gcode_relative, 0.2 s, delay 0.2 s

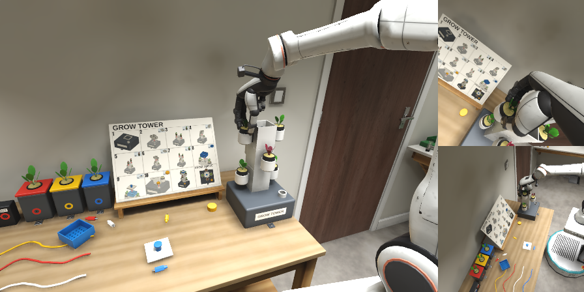R 626 151 352, 0 0 -100, 99 16 0, 38, tips 21 36 177, 34 96 178, 9 96 178, -14 61 80, -31 59 72. Base. Camera -140 394 616, 90 -17 -39, -17 -98 3

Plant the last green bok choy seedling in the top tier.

G91 G1 X-0.2 Y0.8 Z5.0 A0.0 B0.0 C0.0 S45.5
M100 (thumb) 0.0 -2.7 -0.1
M100 (index) 0.0 1.5 -0.2
M100 (middle) 0.0 2.1 0.0
